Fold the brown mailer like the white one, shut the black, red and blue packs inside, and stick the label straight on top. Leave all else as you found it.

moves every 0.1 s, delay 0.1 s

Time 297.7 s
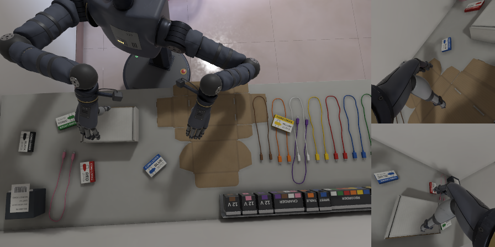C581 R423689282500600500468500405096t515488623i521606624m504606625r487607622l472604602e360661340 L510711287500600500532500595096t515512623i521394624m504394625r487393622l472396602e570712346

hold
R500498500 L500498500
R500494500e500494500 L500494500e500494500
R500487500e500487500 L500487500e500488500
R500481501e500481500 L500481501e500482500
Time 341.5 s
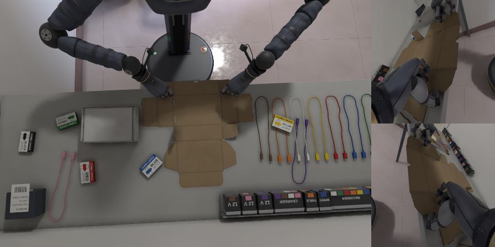C581 R475737328508599494584490446031t513515607i516578607m506544574r490540566l479539559e374683366 L554737332493600493578510562031t512486608i516422607m507457574r490460566l479461559e629675407

R506497500500502499500 Lt506496498
Lt506497498
Rt505503498
L495503500t506498499
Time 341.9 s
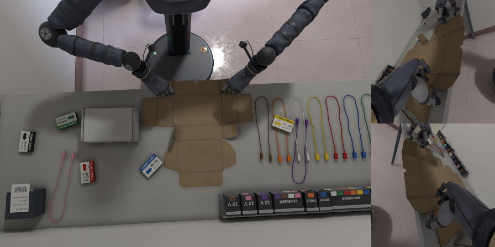C581 R476735328509599493582489444029t515517607i516578607m506544574r490540566l479539559e374683366 L553735332491599492577512563029t515483607i516422607m507457574r490460566l479461559e629674408

Rt506502499
R504503500t505501499
Rt505500499
R511497500500503499500 L494503500500498501500t506499499
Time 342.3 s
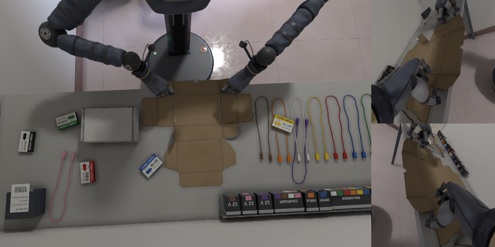C581 R476734328509599493582489444028t516518606i516578607m506544574r490540566l479539559e374683366 L553734332491599492577512563028t515483607i516422607m507457574r490460566l479461559e629674408

R520489499500505499500 L492500499
R527487499500507499500t505500500 L490498499500497501500
R530491499500508499500t505499500 L488497499501496501500
R532501500500509500500t503497500e532521479 L483495498501495501500
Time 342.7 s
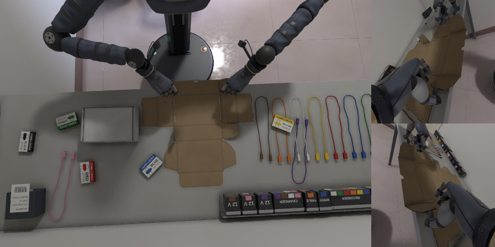C581 R483729328509599493578488439027t519519606i516578607m506544574r490540566l479539559e382688359 L552732332492599492575512565028t516483606i516422607m507457574r490460566l479461559e628675407

R533511500500511500500t501497501e538526481 L477493498500494501500t505501500e495507488
R529521500500511500500t499496501 L473493498499493501500t503501500
R525524500499510500500t498497501 L472496497499493500500t499502500
R518526501499508500500t497498500 L473502498500493500500t496501500
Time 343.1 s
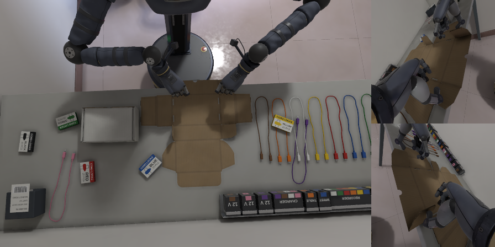C581 R497735327508599491567488427030t519516607i516578607m506544574r490540566l479539559e396698354 L541730330492599491568512572028t521483606i516422607m507457574r490460566l479461559e625680400

R512530501499506500500t497499500 L475508498500493500500t495501500
R505523500500504500500t497501500 L478515498500492500500
R501511500500502500500 L480520498500491500500t498501500
L486527498500492500500
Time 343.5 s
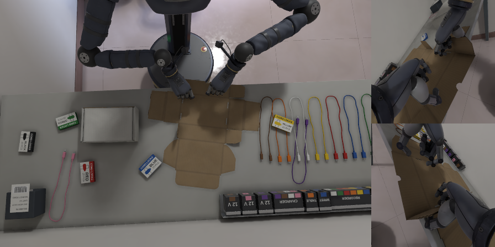C581 R500741328508599491563488423031t516515607i516578607m506545573r490540566l479539559e401704355 L532734330493599491561512579029t516483607i516422607m507457574r490460566l479461559e619690394

Rm500498500 L492530498500494500500
Rm500498501 L496522499500496500500
hold
R495493500499497500500t501500499m500497501 L504486499499504500500
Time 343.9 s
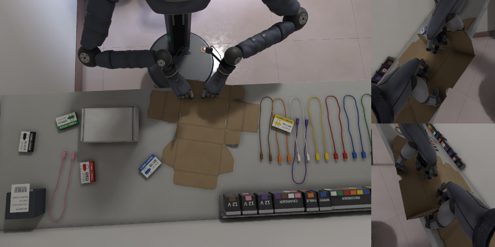C581 R501742328508599491563488423031t515516607i516578607m506545573r490540566l479539559e401704355 L529744329493599490554512583029t516484607i516422607m507457574r490460566l479461559e615697394

R490471499499491500500e484477492 L511464498499509500500
R484458488499486500500m500498501e475462489 L519457490500512500500
R478460476499483500500e473455491 L526462480501514500500
R480471463500482501500m500501500 L531475467500513500500
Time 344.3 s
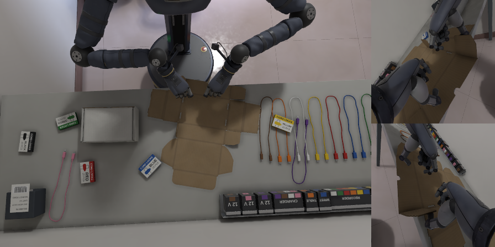C581 R494728323508599492576489436029t516517607i516578607m506542575r490540566l479539559e392690352 L536729325492599491567512574029t516484607i516422607m507457574r490460566l479461559e622683393

R487482455501482502500 L531487458499511501500
R496491450502482503500t500499500 L529499454499508502500
R501497448502482504500 L526506452499506503500
R504500448502482505500 L524510452498505503500
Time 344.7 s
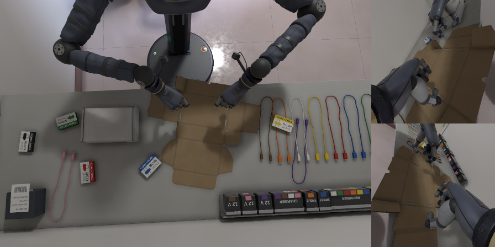C581 R491724303505600497590494458030t516516607i516578607m506544574r490540566l479539559e394679345 L548726306488599491575515564029t516484607i516422607m507457574r490460566l479461559e621680388

R505502448502482505500 L524511452498505502500
R505502448502482505500 L524511453498504502500
R505502449501483505500 L524511453497504502500
R503501463500487504500 L520519461496504503500
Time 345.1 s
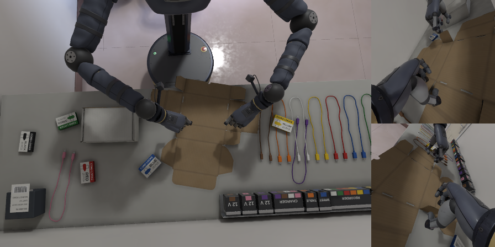C581 R493724283499600501598501480030t516516607i516578607m506544574r490540566l479539559e412677335 L557730288484598490578519559029t516484607i516422607m507457574r490460566l479461559e613685378

R501501484 L515533473496503504500e478517484
L509532487496501504500e486515494
L504515495
hold
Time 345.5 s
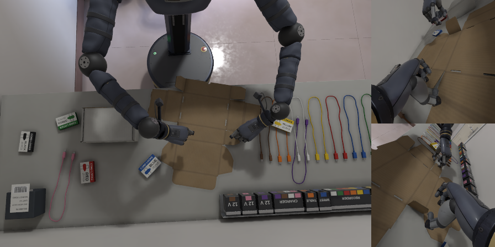C581 R494724277497600500599503488030t516516607i516578607m506544574r490540566l479539559e417676333 L562741278478596485579526555029t516484607i516422607m507457574r490460566l479461559e606691373

R499500500500500500500
hold
R500500500
R502501503500504500500 L501500498500503499500
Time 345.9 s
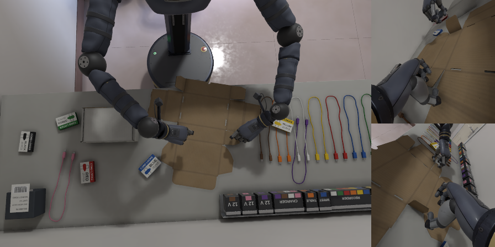C581 R494725277497600500599503488030t516516607i516578607m506544574r490540566l479539559e417676333 L562741278478596485579526555029t516484607i516422607m507457574r490460566l479461559e606691373

R506503507500511500500 L504499495500507500500
R507509509500514500500 L505499492500510500500
R506515508500513500500 L505500491500511500500
R504523506500508500500 L504500490500509500500
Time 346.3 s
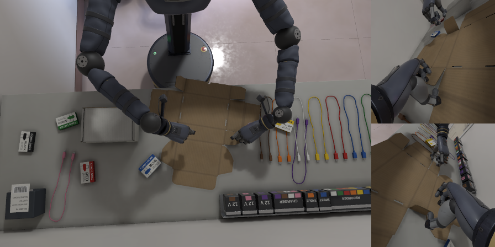C581 R496727280497600501596504473030t516516607i516578607m506544574r490540566l479539559e414678335 L564741276477597487585526547029t516484607i516422607m507457574r490460566l479461559e600690366

R502529502500504500500e502509502 L503502490500507500500
R501533501 L501504490500505500500
R501531500 L499504490
R501527500 L497505490
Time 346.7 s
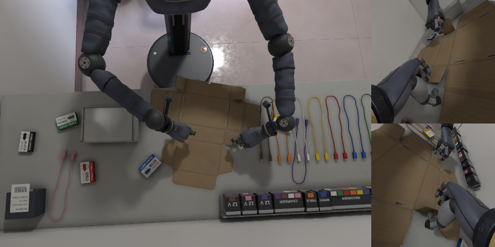C581 R497739280497600501595504468030t516516607i516578607m506544574r490540566l479539559e415683336 L565742272476596490588527538029t516484607i516422607m507457574r490460566l479461559e592687358

R500519500500500501500 L497505490
R499511500500500502500 L498504493
Rt499500500
hold
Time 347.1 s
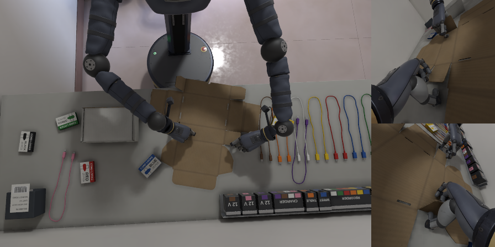C581 R497745280495600501595505468030t516516607i516578607m506544574r490541565l479539559e417685336 L564744268476596489589526538029t516484607i516422607m507457574r490460566l479461559e586685354

L500500499
R499504500501500500500r500498501
Rt500501500
Ri500501501
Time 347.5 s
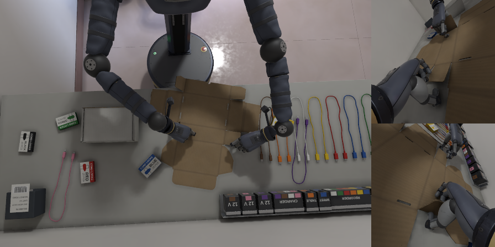C581 R497746280495600502595505468030t516516607i516577607m506544574r490541566l479539559e417685336 L564744268476596489589526538029t516484607i516422607m507457574r490460566l479461559e585685354

hold
L494500500
Rr500498502 L485500502
L479495502502499497500
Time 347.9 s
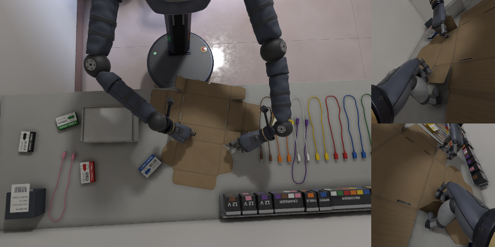C581 R497745280495600501595505469030t516516607i516577607m506544574r490541566l479539559e417685336 L561744268476596489589526538029t516484607i516422607m507457574r490460566l479461559e587687355

L479486502504497493500
Rr500498502 L479479501504494491500
L479478501503490493500
L476480501502487496500e516489505
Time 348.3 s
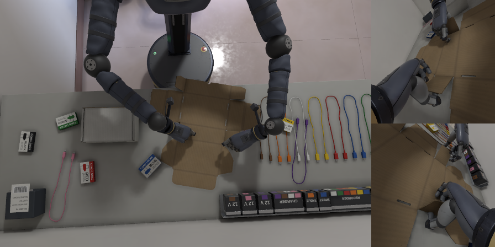C581 R497745280495600501595505469030t516516607i516577607m506544574r490541566l479539559e417685336 L553736269487599493587514547029t516484607i516422607m507457574r490460566l479461559e593685358

Rt500501499i500502501 L474484501502487498500e511490503
Ri499502501r500497502 L472491502501488499500
Ri499502502 L471498503500490500500t501500500
L472507503500492501500
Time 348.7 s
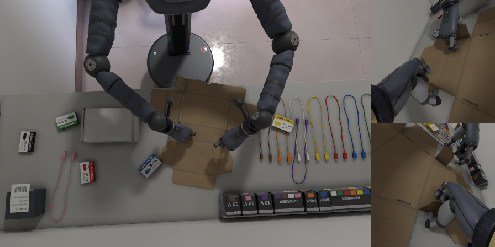C581 R497745280495600501595505469029t516516607i516577607m506544574r490540566l479539559e417685336 L541732270491599492578512562029t515484607i516422607m507457574r490460566l479461559e596683359

L476516502500492501500
L482524501500492500500
Rt499500499 L488527500500493500500
Ri499503501r501498501 L496514499500498500500
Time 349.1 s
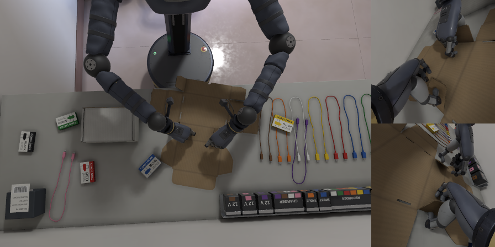C581 R497745280496600501595504469029t516516607i516577608m506544574r490540566l479539559e417685336 L533740271491599491571512570029t516484607i516422607m507457574r490460566l479461559e594687359

L506491499500503500500
L516475498500507500500
Rt499499500 L523473497500509500500
R499502501t498492509i498513513 L528479497500511500500
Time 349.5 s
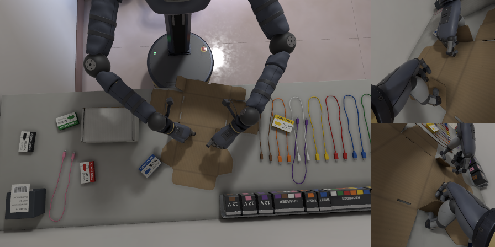C581 R497745280496600501595504469030t516516607i516578608m506544574r490540566l479539559e417685336 L540732270491599492577512562029t516484607i516422607m507457574r490460566l479461559e596684359

R499498501t498485517i498523518 L534485498500513500500
R499496500t497479516i499520517 L533492509501511500500e512494506
R500501500t499485508i501519509r500500499 L528498522501508500500e522497516
R501500500t502495501i502521500r499502499 L524503531501505500500e529500526
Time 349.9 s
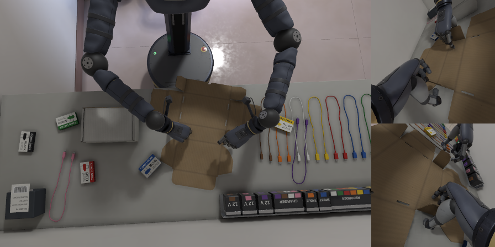C581 R497741280497600501595503468055t513495624i515587628m506544574r491538567l479539559e416684336 L551729275490599493585512551029t516484607i516422607m507457574r490460566l479461559e601682363

R502489500t502500500i502513498 L521504535501504501500e530501531
R502471501i501510498 L520503538500503500500e529499532
R500454503i499503499 L518501540500503500500
R500456516500497500500i498499500 L517501540500503500500
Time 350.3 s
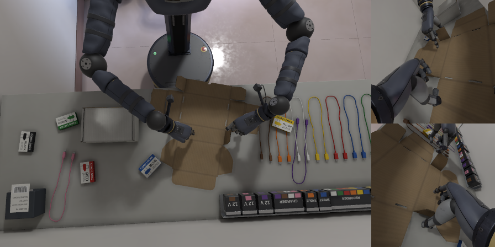C581 R498730281495600502595505468062t515495625i517601626m506544574r490540567l479539559e415678334 L560730291490599494587512547029t516484607i516422607m507457574r490460566l479461559e614681377

R501471534500492499500 L517503538500503501500
R502486547500490498500e476496508 L517506538500503501500
R502496553500490498500 L516508539500503502500
R500508552500492499500 L515509539500503502500
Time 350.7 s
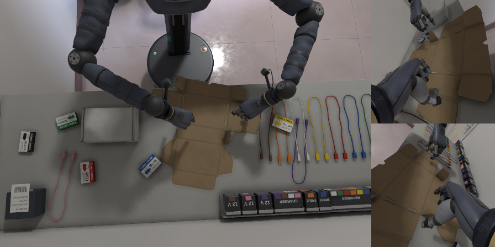C581 R498722298497600500598502480060t515495625i515597626m506544574r490540567l479539559e406676337 L567732307488599493589514543029t516484607i516422607m507457574r490460566l479461559e623680392

R497521548500495499500 L515511539500503503500
R496530543 L512519532499503504500
R495535540501499500500 L507529521498502504500
R496527529 L503526511499501503500
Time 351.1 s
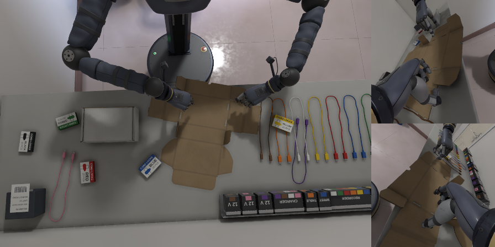C581 R497733317498600500599502485060t515495625i515597626m506544574r490540567l479539559e398682343 L571740321483598492590519539029t516484607i516422607m507457574r490460566l479461559e627679404

R498513513 L501513504
L500503501500500501500
hold
hold
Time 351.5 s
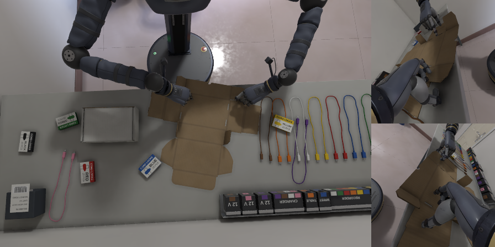C581 R496736321498600500599502485060t515495625i515597626m506544574r490540567l479539559e397684345 L572743322481598492590521539029t516484607i516422607m507457574r490460566l479461559e626680405

L498500500
R498501498500498500500 L490501500500501500500e500498496
R496502496500496500500 L480502501e499500494
R494502495500496500500 L477502504500499500500
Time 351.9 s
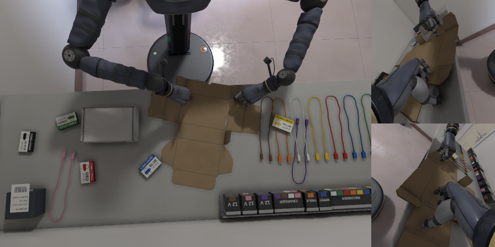C581 R496737320498600500599502488060t515495625i515597626m506544574r490540567l479539559e397684345 L568744322481598492590521538029t516484607i516422607m507457574r490460566l479461559e626680403

R495502496500496499500e497496500 L479501507500496500500
R495502497500496500500 L481500509500494500500
R495502497500495500500 L482500510500493500500
R495502496500495500500 L482500510500493500500t499500500
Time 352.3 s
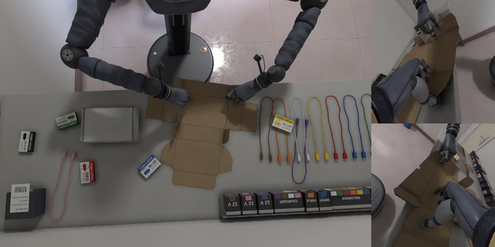C581 R494738319498600500600502494060t515495625i515597626m506544574r490540567l479539559e396683345 L559744326482598491587521545029t516484607i516422607m507457574r490460566l479461559e627679405

R496502496500496500500 L483500509500494500500
R497501498 L489500506500496500500
hold
R500500500
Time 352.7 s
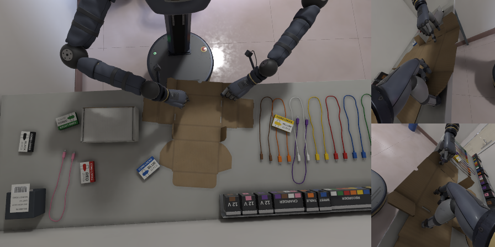C581 R492738317498600500600502498060t515495625i515597626m506544574r490540567l479539559e396683345 L554744328482598490584521550029t516484607i516422607m507457574r490460566l479461559e627679406

hold
R500501500
R500506502500501500500
R501511505500502500500
R501513506500502500500
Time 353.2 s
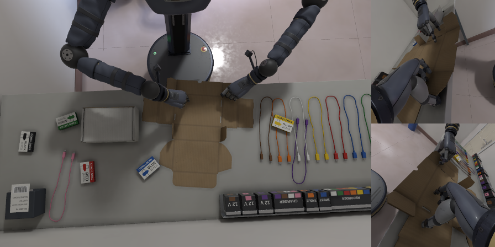C581 R492740318498600500600502497060t515495625i515597626m506544574r490540567l479539559e396684345 L555744328482598490584521550029t516484607i516422607m507457574r490460566l479461559e627679406

R501512505500502500500 L499498500
R500511504t500502500i501503499 L496489499501500498500
Rt501511501i501494501m500500498r500500498l500500499 L492479497502499496500
Rt502520502i502486502m500500497r500500497l501500497 L487477496503494495500
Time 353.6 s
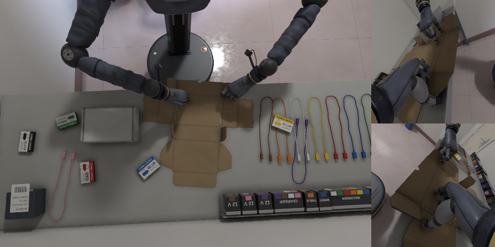C581 R493742319500600499600500494060t514494624i514596626m506544574r490540567l479539559e396685346 L553741328484598490584519551029t515484607i516422607m507457574r490460566l479461559e627677404

Rt502525502i502483502m500500497 L483479497504489495500t501500500
Rt502522502i502486502m500500497r500500497 L478483498503487497500
Rt502517501i502490501m500500497r500500497l501500498 L474488498501488499500
Rt501512501i501494501m500500497l500500498 L472495498500490500500
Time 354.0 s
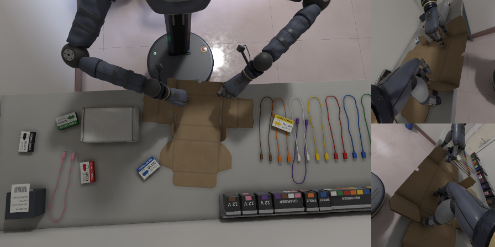C581 R494741319499600499600501495046t514504626i514588628m506544570r490540563l479539556e396685346 L545733327491599492575512565030t516484607i516422607m507457574r490460566l479461559e626678399

R496512502501500501500t501509501i501496501m500500497r500500497l500500498 L472502499500491500500
Rt501505500i501498500m500500497r500500497l500500498 L474511500500491500500
Rt501503500i501498500m500500497l500501498 L478519499500491500500t501499499
Rt502504500m500500497r500501497l500501498 L485525499500493500500
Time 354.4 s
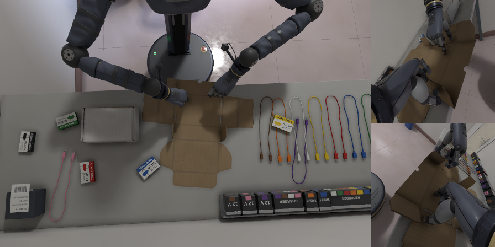C581 R494741319499600499600501494045t513506626i514588628m506544566r490540560l479539554e396685346 L535735327492599491567512573030t516484607i516422607m507457574r490460566l479461559e620687394

Rt502502500i501499500 L491523499500496500500
Rt502500501i501502500m500501498l500501498 L501504499500500500500
Rt502498500i501504499r500501499l500501499 L510483499500504500500t499500500
Rt502496500i501506499m500501500r500502500 L519473498500507500500
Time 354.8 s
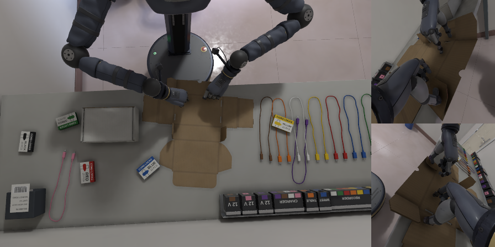C581 R494741319499600499600501494045t514506626i514588628m506544564r490540557l478541551e396685346 L533740327492599491565512575028t517483607i516422607m507457574r490460566l479461559e620688394

R497511501t502502500i501500500m500500502l501500501 L523475499500509500500t499501500
R497503501t502516499i502486500r500501502l501500502 L524483499500510500500
R496493501t503531496i503470498r500500501 L522489498501509500500
R495485500t503534494i503465496m500500499r500500499l500501500 L521492498501508500500
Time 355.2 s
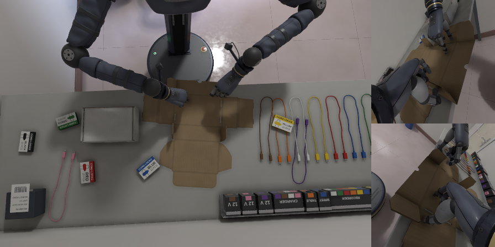C581 R493740320498600500600502494025t515520625i516575629m506544565r490542558l479541553e396684346 L543730327491599492575512565029t516484607i516422607m507457574r490460566l479461559e626678399

R493480500500501499500t502524494i502475493r499501498l500500499 L520493498500508500500e506484507
R488486500500503499500t501512496i501489494m500500498l500500498 L520496496500508500500
R489494500t499464502i498536501m500499510r500498509l500497507 L514499496500505500500
Rt499469497i498530492
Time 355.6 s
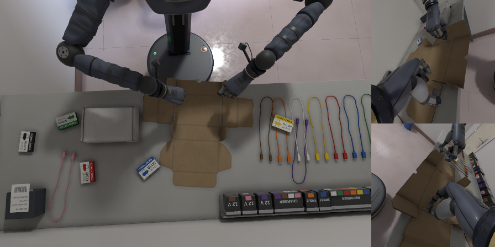C581 R489734320499600500600501492000t517541620i517554623m506544564r490543557l478541552e391681347 L551728326490599493581512558029t516484607i516422607m507457574r490460566l479461559e627673401

Rt499479486i499519483
R500500500t500499485i500499485 L500500500
Rt500509497i501492498m500500499r500500499l501501499
Rt499499498i500501498m500500501r499500500l501500500
